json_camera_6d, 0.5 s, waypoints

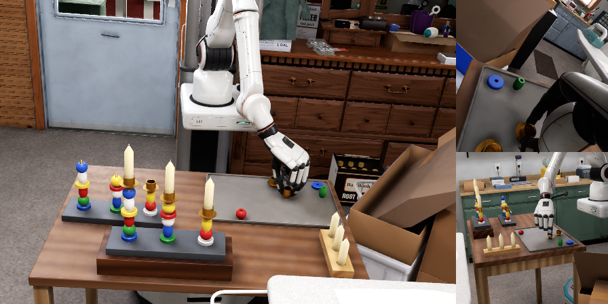R 191 114 1671, -6 89 45, 92 23 -33, 9, tips 21 44 176, 22 86 178, 9 62 101, -14 57 90, -30 56 81. Camera 874, 8 -89 -45
{"arm": {"position": [0.191, 0.114, 1.671], "rotation": [0.394, -0.396, 0.829, 0.917, 0.228, -0.327], "gripper": 0.009, "thumb": [0.021, 0.044, 0.176], "index": [0.022, 0.086, 0.178], "middle": [0.009, 0.062, 0.101], "ring": [-0.014, 0.057, 0.090], "little": [-0.030, 0.056, 0.081]}}

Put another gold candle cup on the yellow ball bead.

{"arm": {"position": [0.130, 0.077, 1.624], "rotation": [0.394, -0.396, 0.830, 0.917, 0.227, -0.327], "gripper": 0.000, "thumb": [0.022, 0.054, 0.174], "index": [0.023, 0.076, 0.175], "middle": [0.009, 0.062, 0.094], "ring": [-0.014, 0.058, 0.083], "little": [-0.030, 0.058, 0.076]}}
